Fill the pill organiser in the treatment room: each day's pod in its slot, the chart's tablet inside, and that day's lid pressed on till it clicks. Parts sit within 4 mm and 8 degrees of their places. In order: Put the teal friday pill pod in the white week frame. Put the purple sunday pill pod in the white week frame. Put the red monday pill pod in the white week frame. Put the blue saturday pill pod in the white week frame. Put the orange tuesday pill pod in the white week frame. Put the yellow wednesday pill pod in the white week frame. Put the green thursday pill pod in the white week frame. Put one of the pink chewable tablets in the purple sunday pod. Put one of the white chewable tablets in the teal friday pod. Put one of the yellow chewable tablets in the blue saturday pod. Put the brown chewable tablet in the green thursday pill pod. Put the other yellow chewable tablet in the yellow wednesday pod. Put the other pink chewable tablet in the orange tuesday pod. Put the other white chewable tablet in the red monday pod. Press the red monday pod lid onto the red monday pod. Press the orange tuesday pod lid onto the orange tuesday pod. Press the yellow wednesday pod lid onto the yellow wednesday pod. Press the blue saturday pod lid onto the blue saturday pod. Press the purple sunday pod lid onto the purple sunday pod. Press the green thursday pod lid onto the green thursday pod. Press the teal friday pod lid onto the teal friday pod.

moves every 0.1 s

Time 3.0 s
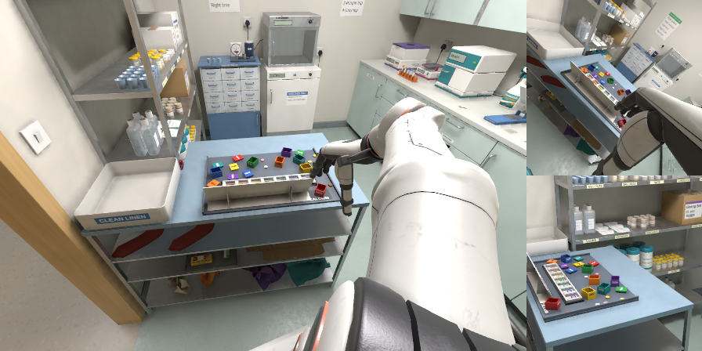C539 R549616371500600500466500594136t521485675i530648677m506649678r482650673l460647646e516539251

hold
hold
Ri501500500m501500500r500485502l500497502
Ri503500500m502500500r501441491l502469509
Rm503500500r502416458l509424494
Ri503501500r503428424l511413455
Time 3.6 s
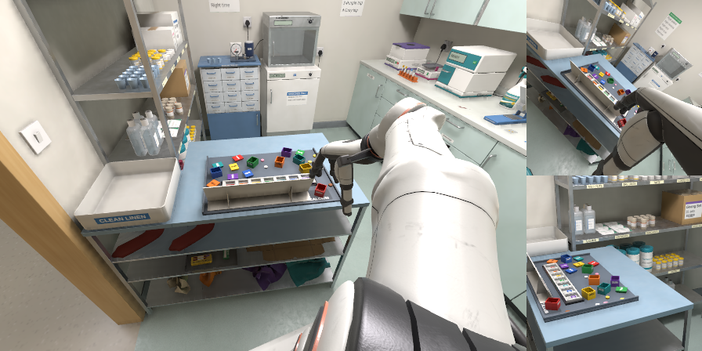C539 R549616371500600500466500594136t521485675i533648677m508649678r484574648l466590650e516539251

Rr501467433l506445432
Rr501494464l502484451
Rl501501481
Rr501500497l501502495
Rl500501495 B503499499
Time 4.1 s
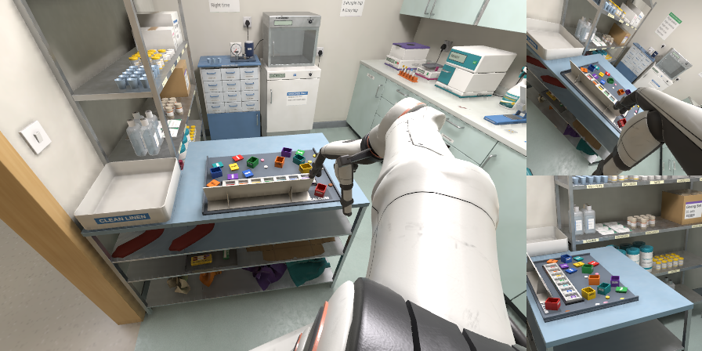C539 R549616371500600500466500594136t521484675i534648677m509649678r486557594l470555588e516539251

Rl500501496 B511497495
B522493491
Rl501500499 B533490487
B542487483
B550484480
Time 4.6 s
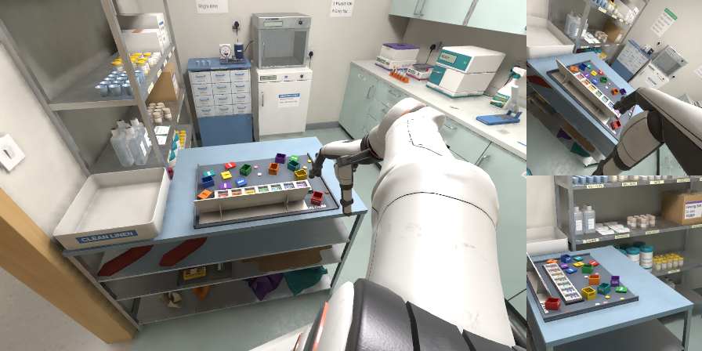C539 R549616371500600500466500594136t521484675i534648677m509649678r486557593l470556585e516539249

B555482478
B560481475
B562480474
B562480474
B559481476
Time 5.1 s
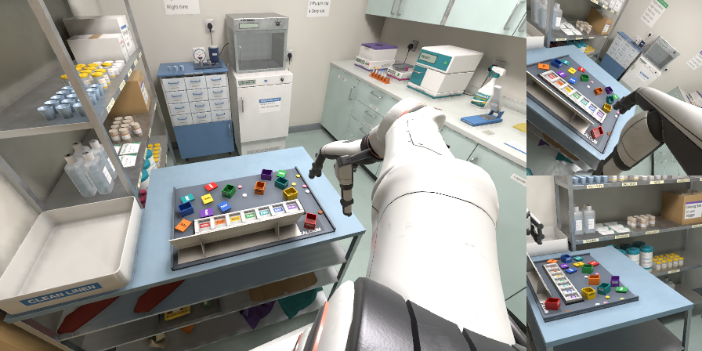C539 R549616371500600499466500594136t521484675i534648677m509649678r486557593l470556585e516539248

B556482477
B549484480
B542487482
B533490486
B522493491
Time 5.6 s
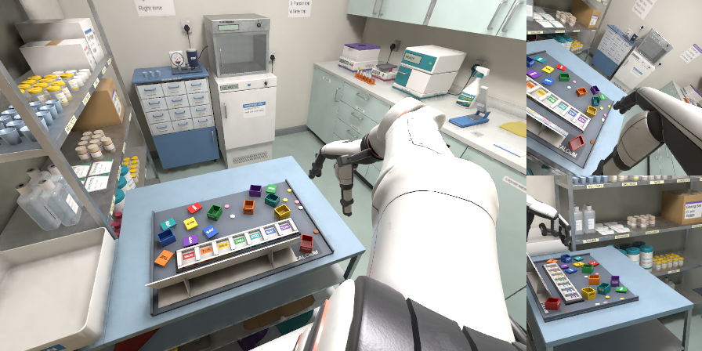C540 R549616371500600499466501594136t521484675i534648677m509649678r486557593l470556585e516539251

B512496495
hold
hold
hold
hold
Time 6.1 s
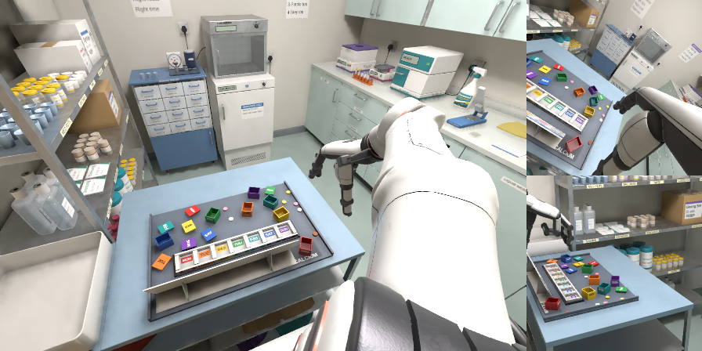C539 R549616371500600500466500594136t521484675i534648677m509649678r486557593l470556585e516539252

hold
R500501500
R500506500e500507500
R500514500e500515500
R500521500e500520500
R500525500e500521501
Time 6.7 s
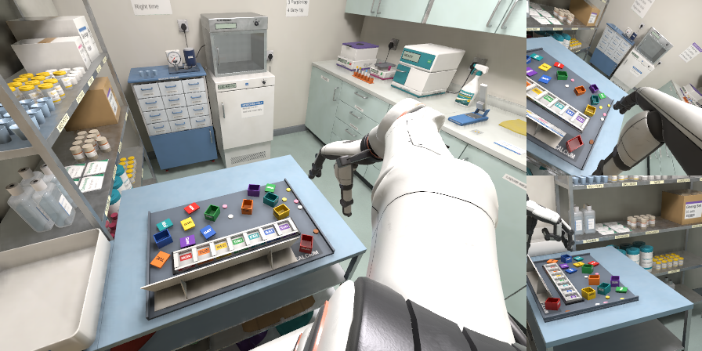C539 R549616371500600500466500594136t521484675i534648677m509649678r486557593l470556585e516539251

R500526500e500521501
R500522500e500521500
R500521499e500521500
R500519499e500520500
R500518500e500520500
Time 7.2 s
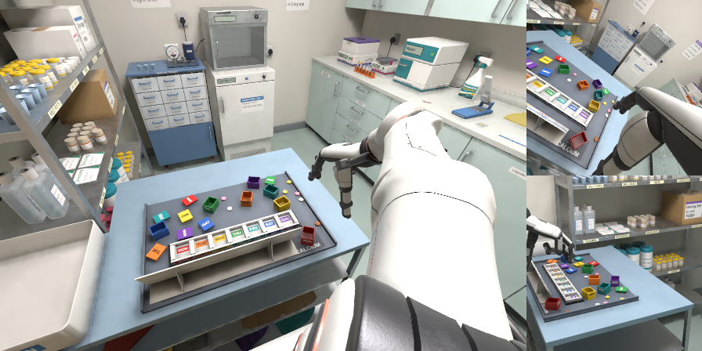C539 R549618371500600499466500594136t521484675i534648677m509649678r486557593l470556585e516539252

R500519500e500521500
R500521500e500521500
R500520500e500521500
R500518500e500521500
R500513500e500521499
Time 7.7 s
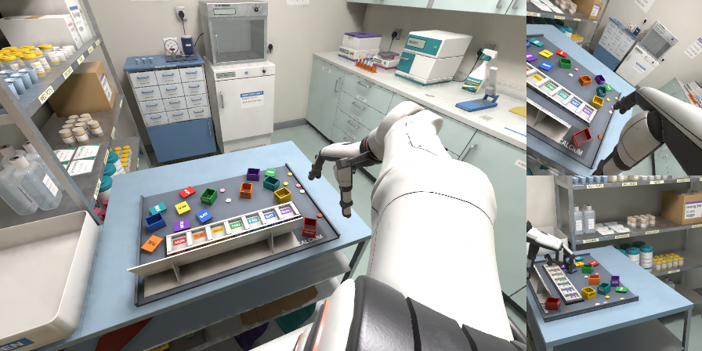C539 R549617371500600500466500594136t521484675i534648677m509649678r486557593l470556585e516539252

R500506500
hold
hold
hold
hold
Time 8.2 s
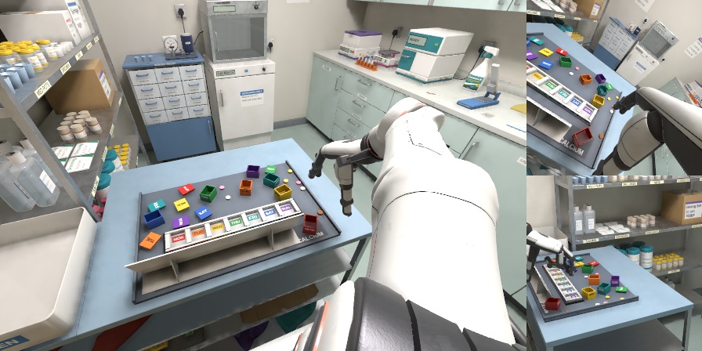C539 R549616371500600500466500594136t521484675i534648677m509649678r486557593l470556585e516539251

R497499504500498500500t500502501i500498501m500498500
R492498510500496500500t500507502i500492501m500493500
R489497515500495500500t500512502i500488501m500488500
R486496518500493500500t500513501i500489500m500488500
R483495522500492500500i500490499m500488500
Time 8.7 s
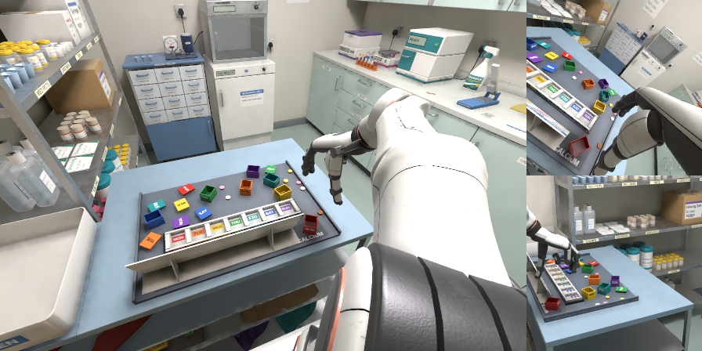C539 R543614378500600499457501590118t521496677i534634678m509636678r486557593l470556585e520538256

R481495525500491501500i500490500m500488500
R480495525501490501500i500489500m500488500
R480495526501490501500t500502498i500488500m500488500
R480495526501491501500t500508499i500489500m500488500
R480495526501490500500t500510500i500489500m500488500
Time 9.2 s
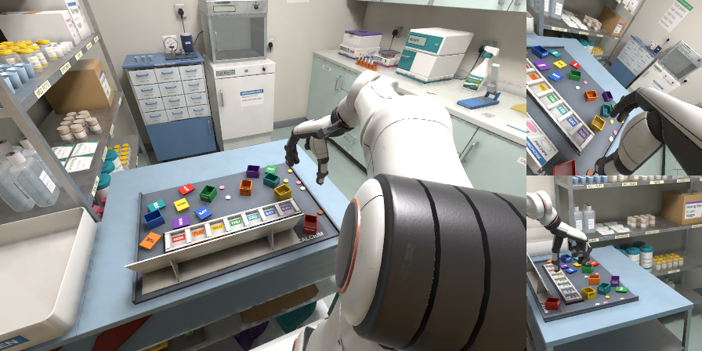C539 R532612393500600499441501581090t522505677i534617678m509617678r486557593l470556585e526537269

R479494526501490500500t500511500i500495500m500495500
R480494526501490501500t500511500i500495500m500495500
R480494526501490501500t500511500i500496500m500496500
R481494525501491501500t500510500i500497500
R480494525501491501500t501512499i499492499m500493499r500501499l500500498
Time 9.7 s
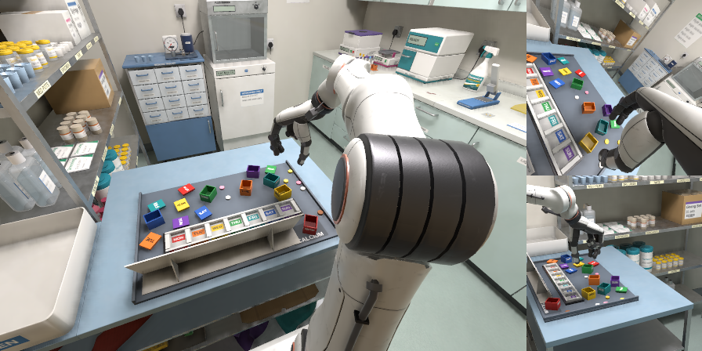C539 R521608407501600499427501568066t521522677i534609678m509609678r486557593l470556585e530538286

R480494526501490501500t500501500i500499500m501500500r500500501l500500499
R481495525501491501500t500504500i500498500m500498500r500500501
R482495524501491501500t499498500i501504500m500503500r500500501l500500501
R484495521501492501500i500502500
R486495518501493501500m500502500
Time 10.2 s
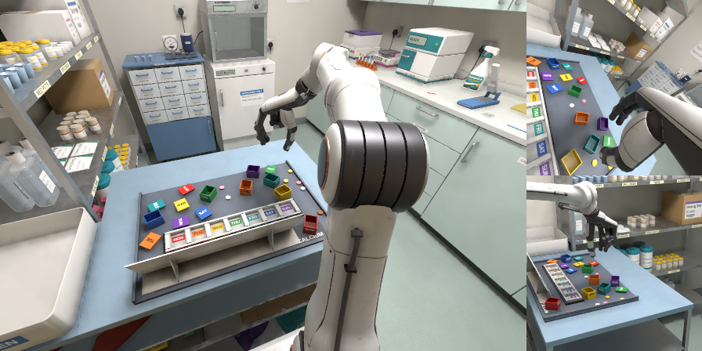C539 R511606420500600499416501555063t521524676i534609678m509609678r486557594l469556585e530543303

R489496514501495500500l501500500
R491497511501496500500
hold
R499499500
hold
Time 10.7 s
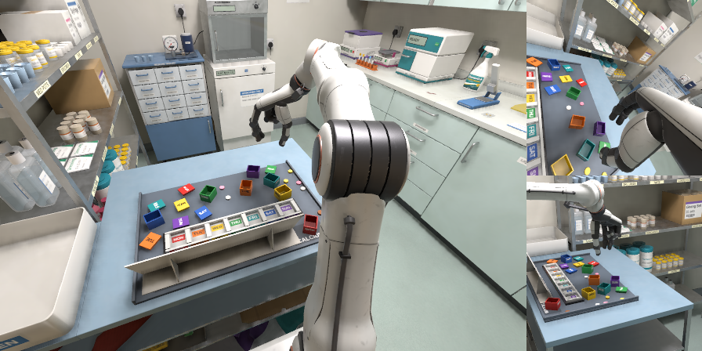C539 R508605424500600500414500550064t521524676i533609678m509609678r486557594l470556584e530546310

hold
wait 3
R501498498
hold
hold
hold
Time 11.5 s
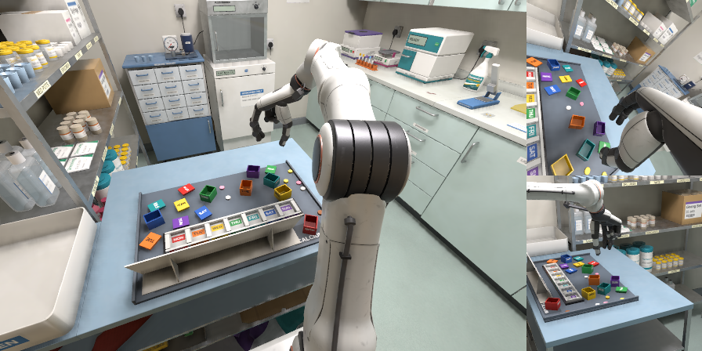C539 R508605424500600500414500551064t521524676i533609678m509609678r486557594l470556584e530546309

R500499499500495500500
R500499499500491500500
R500499499500487500500
R500499499500484500500
R500500499499482500500
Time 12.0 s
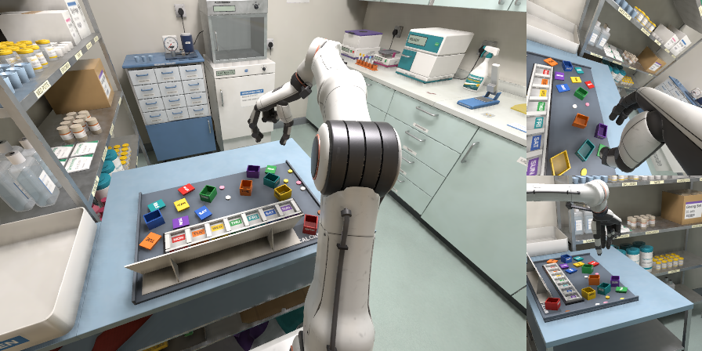C539 R508605424500600501406500533064t521524676i533609678m509609678r486557594l470556584e531549315

R500500499499481501500
R500500499499482501500
R500500499499482500500
R499500499499482500500
R499500499499483500500
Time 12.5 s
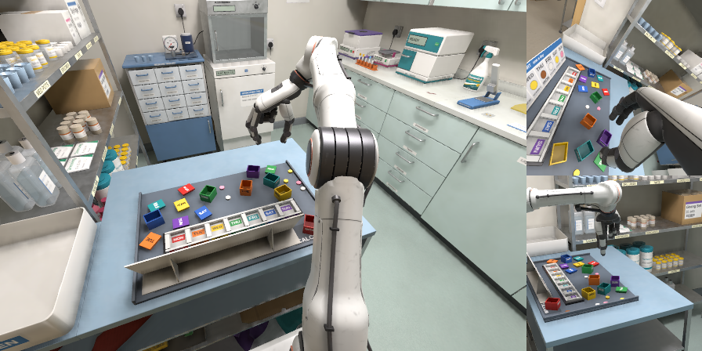C539 R508605424499600500400499499064t521524676i533609678m509609678r486557594l470556584e532559328

R500500499499486500500
R500500499499490500500
R500500499499494499500
hold
R500499498
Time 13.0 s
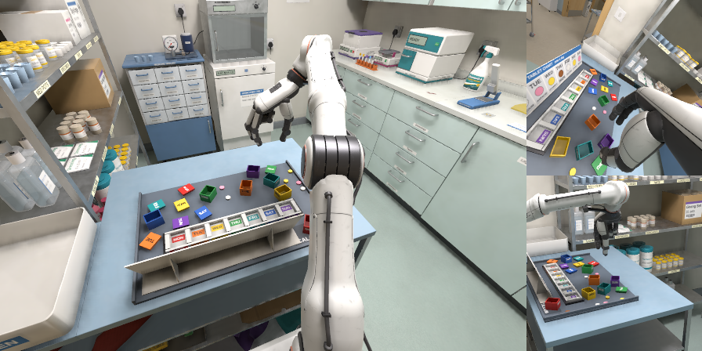C540 R508605425500600500402500482064t521524676i533609678m509609678r486557594l470556584e532566336

hold
hold
hold
R504504505500504500500
R507510511500508500500
R511516518500511500500
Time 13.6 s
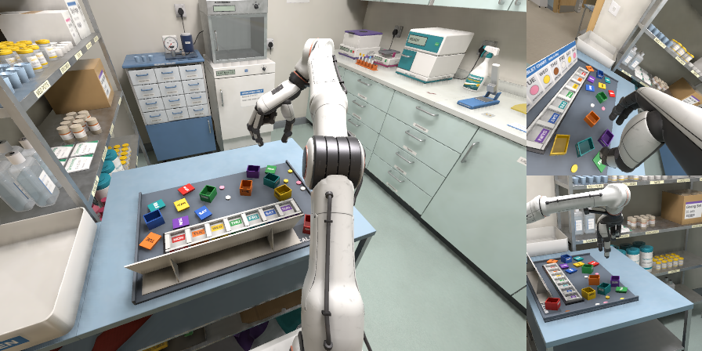C539 R510608428500600499400500490064t521524676i533609678m509609678r486557594l470556584e533567337

R514519523500514500500
R515520525501515501500
R515519523501514500500
R512515519501512500500
R508511514502509500500
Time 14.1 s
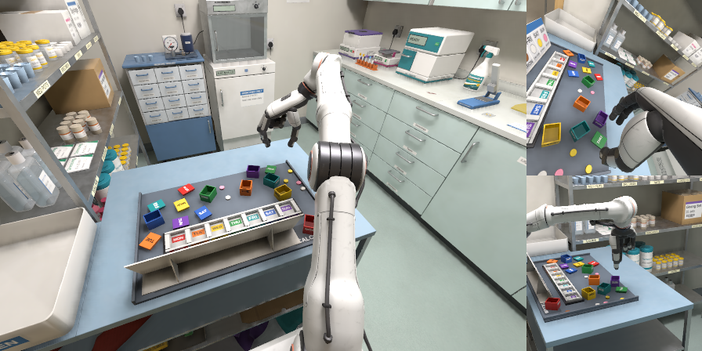C540 R517619440500600497401500515064t521524676i533609678m509609678r486557594l470556584e536573341

R505505507
hold
hold
hold
R497506495501504500500
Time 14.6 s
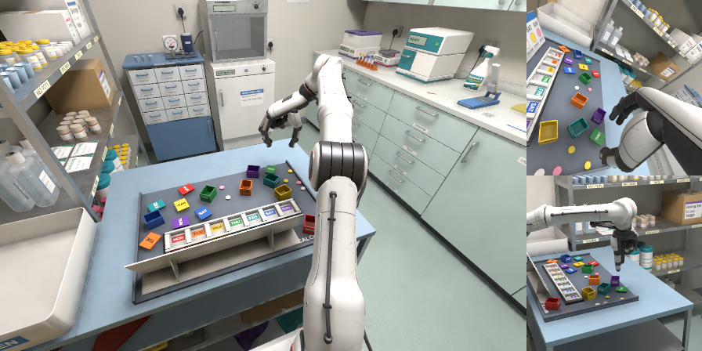C540 R518620441500600499402500518064t521524676i533609678m509609678r486557594l470556584e537573340

R494513489500509500500
R492517484500512500500
R491521482501513500500
R491523480501514500500
R490526478501516500500
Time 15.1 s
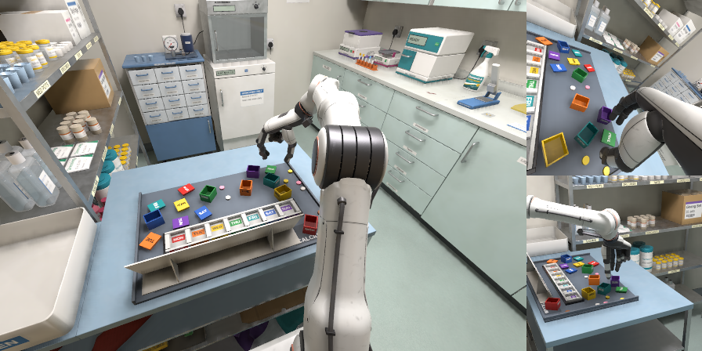C539 R514632432500600499409500542064t521524676i533609678m509609678r486557594l470556584e534556324

R490525479501515500500
R491520482501512500500
R494513487501509499500
R498505494
hold
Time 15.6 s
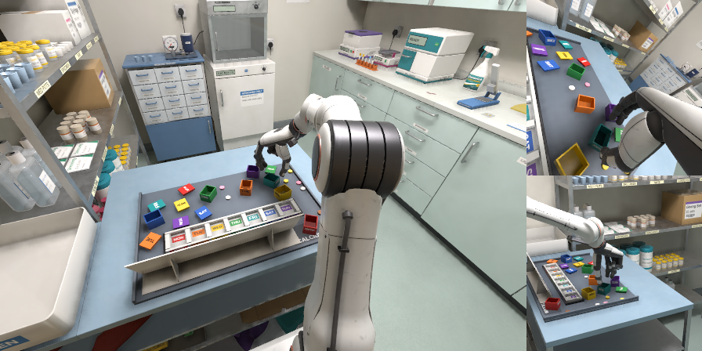C539 R510640426500600500417500556064t521524676i533609678m509609678r486557594l470556584e531548313

hold
hold
R500510499
R500521499500500501500
R500523499
R501516499500500500500
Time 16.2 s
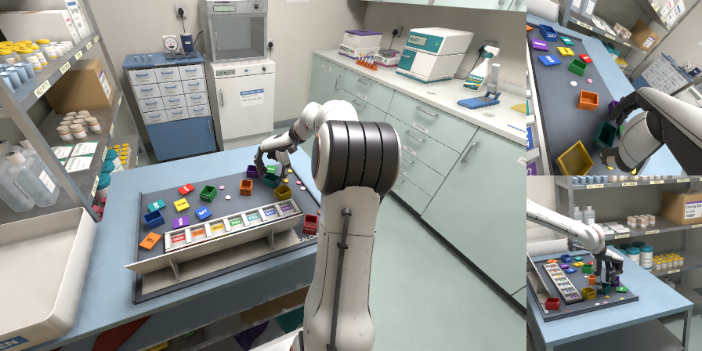C539 R510647426500600499417500556064t521524676i533609678m509609678r486557594l470556584e531549315

R500508499
R500503498
hold
R500499499t500503500i500497500m500498500
Rt500508500i500492500m500492500
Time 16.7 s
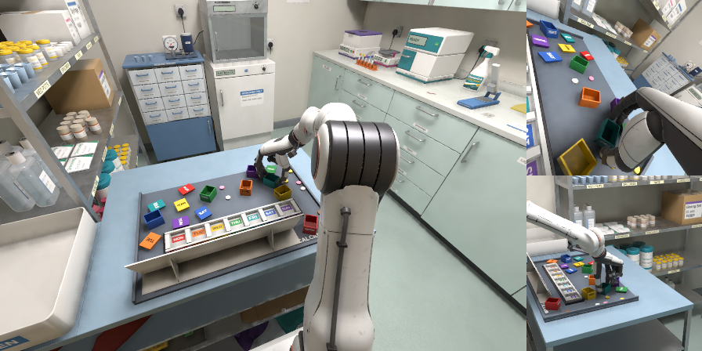C539 R510649426500600500417500556063t521524676i533608678m509609678r486557594l470556584e531549316

Rt500507500i500493500
Rt500504500i500499500m500499500r500500499l500500499
Rt500499500i500498500m500499500r500500499l500499500
Rt500498500i500495500m500495500
Ri500495500m500495500l500500501
Ri500496500m500495500r500500501
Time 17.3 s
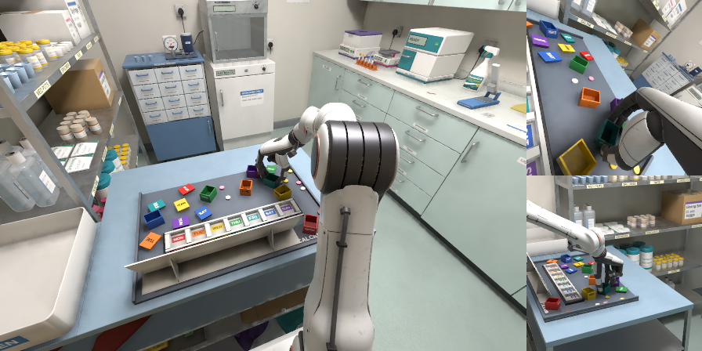C539 R510649426500600500417500556050t521528677i534599678m509600678r486557593l470555584e531549316

Rt501506500i500500499m500501500r500500499l501501499
Rt501512498i500498499m500499499r500500496l501501496
Rt501515498i500496499m500498499
Rt501512498i499494499m500495498r500500496l501501496
Rt501511498i499492499m500493498r500500496l501501496
